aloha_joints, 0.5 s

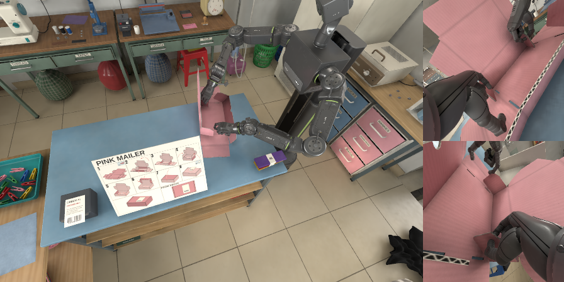R joints 74 40 -92 93 57 -40 8, 595 -107 862, 23 -12 -96, 60 80 5, 0, tips 16 30 91, 16 41 91, 6 37 52, -9 36 47, -18 35 43. L joints 47 48 -65 102 41 -32 25, 575 124 859, 28 -20 -94, -77 54 -35, 38, tips 12 -5 96, 12 -74 97, 5 -37 63, -9 -34 56, -18 -33 50. Torso joints 705. Base. Camera 870 713 1777, -21 -50 -84, -95 30 6
[0.828, 0.841, -1.141, 1.774, 0.709, -0.555, 0.443, 0.47, 0.012, -0.005, 0.096, 0.012, -0.074, 0.097, 0.005, -0.037, 0.063, -0.009, -0.034, 0.056, -0.018, -0.033, 0.050, 1.291, 0.698, -1.598, 1.621, 0.988, -0.703, 0.135, 0.00, 0.016, 0.030, 0.091, 0.016, 0.041, 0.091, 0.006, 0.037, 0.052, -0.009, 0.036, 0.047, -0.018, 0.035, 0.043, 0.705, 0.000, 0.000, 0.000]

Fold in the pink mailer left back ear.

[0.913, 0.724, -1.202, 1.731, 0.736, -0.757, 0.472, 0.48, 0.012, -0.005, 0.096, 0.013, -0.075, 0.097, 0.006, -0.037, 0.062, -0.009, -0.033, 0.056, -0.018, -0.033, 0.050, 1.287, 0.695, -1.599, 1.615, 0.989, -0.696, 0.131, 0.00, 0.018, 0.050, 0.079, 0.022, 0.022, 0.070, 0.006, 0.037, 0.052, -0.009, 0.036, 0.047, -0.018, 0.035, 0.043, 0.706, 0.000, 0.000, 0.000]
